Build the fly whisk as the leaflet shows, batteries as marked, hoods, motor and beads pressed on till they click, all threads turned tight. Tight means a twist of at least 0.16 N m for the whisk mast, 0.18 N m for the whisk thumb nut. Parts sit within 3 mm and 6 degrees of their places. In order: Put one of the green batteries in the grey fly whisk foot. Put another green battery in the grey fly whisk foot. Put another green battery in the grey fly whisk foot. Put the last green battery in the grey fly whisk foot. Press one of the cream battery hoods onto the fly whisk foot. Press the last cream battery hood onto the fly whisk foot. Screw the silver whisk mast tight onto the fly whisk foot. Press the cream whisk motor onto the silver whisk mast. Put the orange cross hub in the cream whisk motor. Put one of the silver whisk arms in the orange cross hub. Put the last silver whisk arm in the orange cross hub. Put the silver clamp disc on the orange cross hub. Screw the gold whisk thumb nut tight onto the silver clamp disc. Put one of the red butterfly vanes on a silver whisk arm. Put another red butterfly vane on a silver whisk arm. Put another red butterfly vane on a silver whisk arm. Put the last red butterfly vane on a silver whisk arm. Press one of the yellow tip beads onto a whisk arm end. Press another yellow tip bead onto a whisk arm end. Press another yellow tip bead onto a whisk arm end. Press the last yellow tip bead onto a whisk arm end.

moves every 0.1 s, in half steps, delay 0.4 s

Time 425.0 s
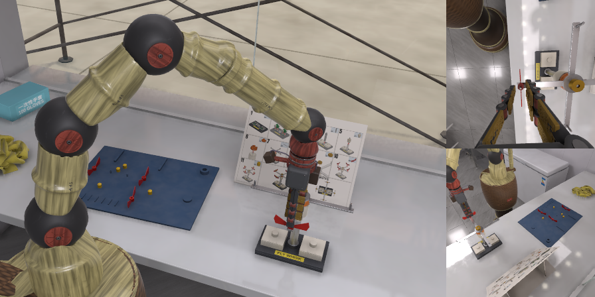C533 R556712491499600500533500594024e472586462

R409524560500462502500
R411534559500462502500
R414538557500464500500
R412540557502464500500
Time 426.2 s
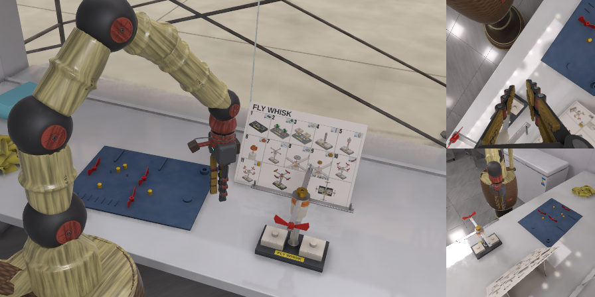C533 R507721525500600499462501593027e450580472

R413540559502464500500e484518550
R414540557503464503500e488522551
R414538557503464503500e485524554
R416538558501464502500e482526557
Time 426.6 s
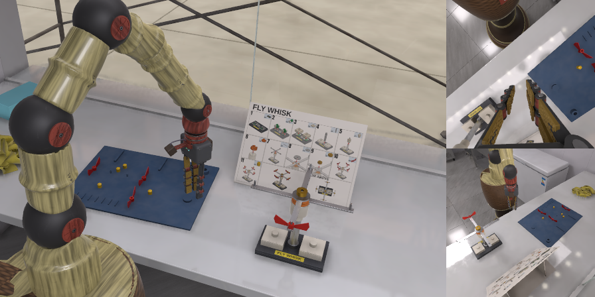C533 R489729538501600499440501580027e447582479

R415538560502464500500e479528561
R415540560501464502500
R413540559501464502500
R416540558503464503500
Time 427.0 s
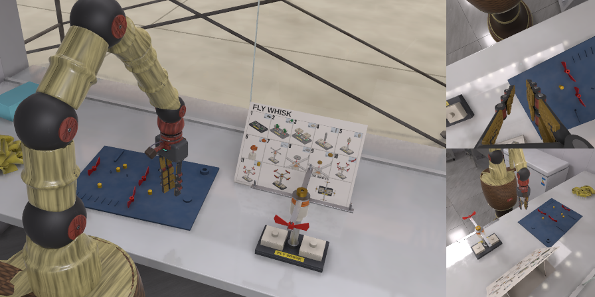C533 R471738550501600499421501561027e442586489

R416540558503464503500
R423540553501466502500
R431540545502470500500
R453536532502480500500
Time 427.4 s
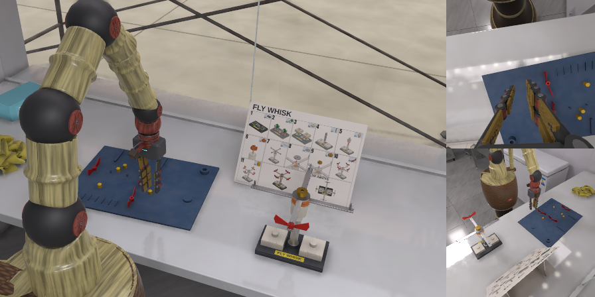C533 R453747563501600499408501539027e437592501

R473526518501488502500
R490516508
R498506501
R500502498502500500500
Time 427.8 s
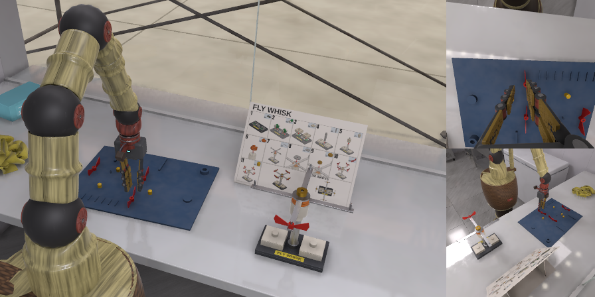C533 R437756573501600499401501516027e429599512

hold
hold
hold
hold
